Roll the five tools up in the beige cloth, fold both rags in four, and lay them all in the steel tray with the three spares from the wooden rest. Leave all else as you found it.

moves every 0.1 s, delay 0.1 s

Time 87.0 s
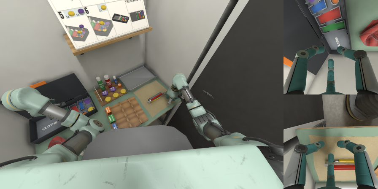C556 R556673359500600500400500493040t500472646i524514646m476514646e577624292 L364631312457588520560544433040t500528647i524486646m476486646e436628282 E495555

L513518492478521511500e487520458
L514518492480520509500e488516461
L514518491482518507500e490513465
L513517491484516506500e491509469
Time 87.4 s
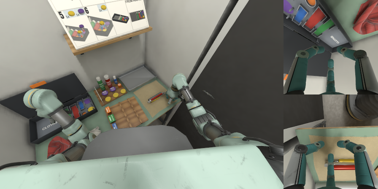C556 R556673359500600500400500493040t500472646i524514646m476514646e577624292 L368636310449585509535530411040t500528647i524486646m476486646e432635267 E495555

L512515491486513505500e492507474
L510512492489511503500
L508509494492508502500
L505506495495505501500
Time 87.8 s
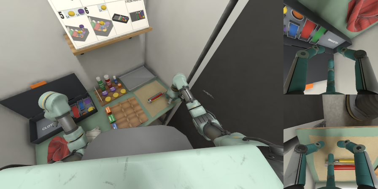C556 R556673359500600500400500493040t500472646i524514646m476514646e577624292 L372642307445583503518515403040t500528647i524486646m476486646e429638257 E495555

L503503497497503501500
hold
hold
hold
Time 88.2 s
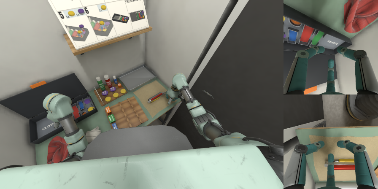C556 R556673359500600500400500493040t500472646i524514646m476514646e577624292 L373644306444583501513511401040t500528647i524486646m476486646e429638255 E495555

hold
hold
L499499499
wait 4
L502499502
L507500509502502499500
L515502520503505497500e500498508
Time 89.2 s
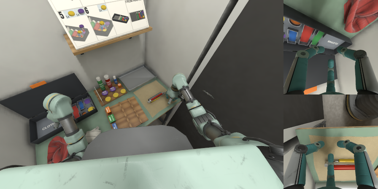C556 R556673359500600500400500493040t500472646i524514646m476514646e577624292 L373644307444583502513511401040t500528647i524486646m476486646e429638255 E495555

L525504531505507495500e502497511
L535505542506509493500e503496515
L546505551508512491500e506495519
L558505559509514489500e508494523
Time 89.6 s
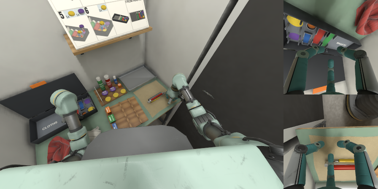C556 R556673359500600500400500493040t500472646i524514646m476514646e577623292 L384646320450586512504517401040t500528647i524486646m476486646e430637259 E495555

L571505563509516488500e510493525
L583503565509517486500e511491528
L595501564508519485500e512489530
L605499559507520483500e513487532
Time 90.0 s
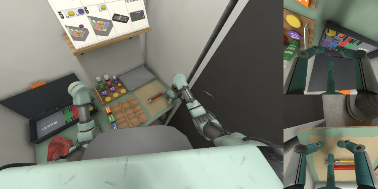C556 R556673359500600500400500493040t500472646i524514646m476514646e577624292 L405647339464589527491525404040t500528647i524486646m476486646e433636265 E495555

L615497552506521483500e514486533
L622496543504521482500e514484534
L625496531501520483500e515482534
L626497519498520484500e515480534
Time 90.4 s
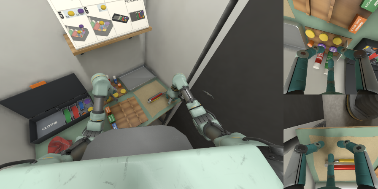C556 R555673359500600500400500493040t500472646i524514646m476514646e577624292 L448647359492592538473535410040t500528647i524486646m476486646e439630278 E495555

L623499506496519486500e515478534
L616502494493517488500e515477533
L606506483491515490500e515477531
L594509474489513493500e515476529
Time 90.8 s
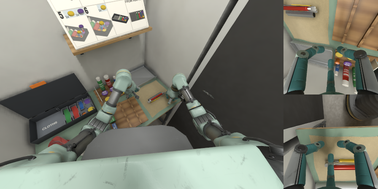C556 R555673358500600500400500493040t500472646i525514646m476514646e577624292 L488648359511594532461534414040t500528647i524486646m476486646e445623288 E495555

L581513469488511496500e515476527
L568516466488509498500e515475526
L554519465488506501500e514476524
L541520466488503503500e513476522
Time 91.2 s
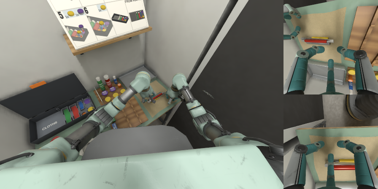C556 R555673358500600500400500493040t500472646i524514646m476514646e577624292 L511653351517597519453525415040t500528647i524486646m476486646e449617295 E495555

L529521469489501505500e513477519
L519521473491499506500e511479517
L511520477492498507500e510480515
L505518481493497507500e510482513
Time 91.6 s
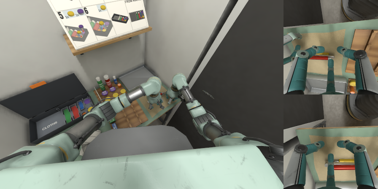C556 R555673358500600500400500493040t500472646i524514646m476514646e577624292 L521660341511599508451512414040t500528647i524486646m476486646e452610301 E495555

L501516485494496507500e509484511
L498513489496496506500e507487509
L497510492497497505500e506489507
L496507494498497504500e505492505
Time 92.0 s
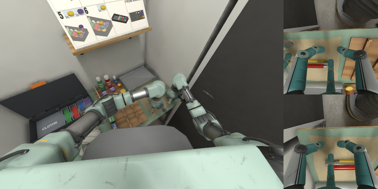C556 R555673358500600500400500493040t500472646i525514646m476514646e577624292 L521666336502600501454502411040t500528647i524486646m476486646e455604306 E495555

L497504495e504494504
hold
hold
hold
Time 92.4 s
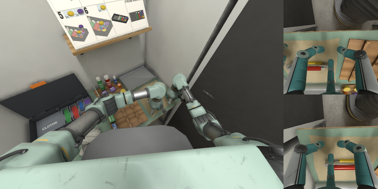C556 R555673358500600500400500493040t500472646i524514646m476514646e577624292 L520668335500600500456500410040t500528647i524486646m476486646e456603307 E495555

hold
hold
L498499499
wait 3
R500501499t500499500m499501500 L499505498t500501500i501499500m499499500
R501505500 L499511498
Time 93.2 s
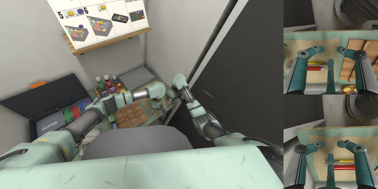C556 R555673358500600500400500493040t500472646i524514646m476514646e577624292 L520668335500600500456500410040t500528647i524486646m476486646e455603307 E495555

R501508500 L499517498
R501509500 L499519499
R501509500 L499519499
R501508500 L498518499
